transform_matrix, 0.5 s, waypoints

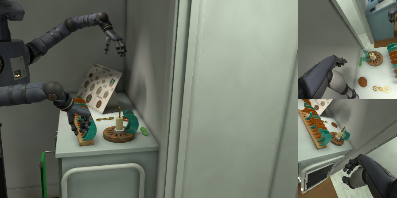R 583 -380 1123, 4 3 -100, 58 81 4, 12, tips 15 34 125, 24 60 125, 6 60 125, -10 40 66, -22 39 59. L 579 219 1362, 1 0 -100, -87 50 -1, 96, tips 15 12 123, 21 -106 124, 4 -106 125, -13 -107 122, -28 -104 102. Base. Camera 961 -1422 1592, -9 95 -28, 99 11 5
right matrix: -0.811 0.584 0.038 0.583 0.585 0.811 0.026 -0.380 -0.016 0.043 -0.999 1.123; gripper: 0.012; thumb: 0.015 0.034 0.125; index: 0.024 0.060 0.125; middle: 0.006 0.060 0.125; ring: -0.010 0.040 0.066; little: -0.022 0.039 0.059
left matrix: -0.500 -0.866 0.006 0.579 -0.866 0.500 0.000 0.219 -0.003 -0.005 -1.000 1.362; gripper: 0.096; thumb: 0.015 0.012 0.123; index: 0.021 -0.106 0.124; middle: 0.004 -0.106 0.125; ring: -0.013 -0.107 0.122; little: -0.028 -0.104 0.102
base: 0.000 0.000 0.000

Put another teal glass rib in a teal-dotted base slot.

right matrix: -0.975 0.223 0.019 0.526 0.224 0.974 0.044 -0.199 -0.009 0.047 -0.999 1.130; gripper: 0.011; little: -0.021 0.039 0.059
left matrix: -0.500 -0.866 0.007 0.579 -0.866 0.500 -0.001 0.220 -0.003 -0.006 -1.000 1.362
base: 0.000 0.000 -0.001
